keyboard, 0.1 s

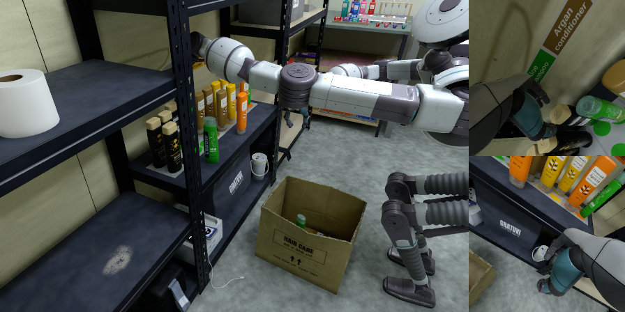R 334 761 1444, 13 99 -7, -87 15 46, 51, tips 21 22 153, 30 93 155, 6 94 155. L -275 504 1216, -21 91 -36, 86 0 -50, 51, tips 22 -22 153, 30 -94 154, 5 -94 154. Base. Camera 1339, 0 55 83, 100 0 0

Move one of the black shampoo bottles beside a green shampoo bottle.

L> f10
